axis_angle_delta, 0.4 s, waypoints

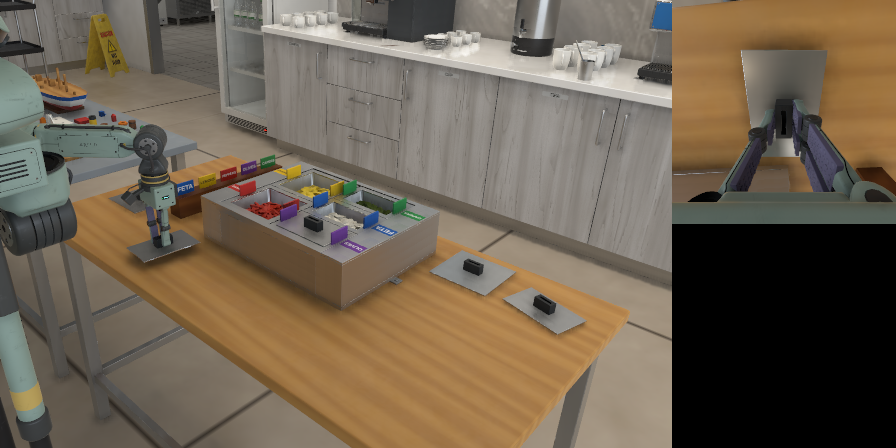R 559 152 46, 1 0 -100, 7 100 0, 19. Base. Camera -127 -1065 750, 66 61 -44, 68 -73 2

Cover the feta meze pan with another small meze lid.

position: 1.4 -1.5 10.2; rotation: 0.05 0.04 -1.00 4.1; gripper: 0.0
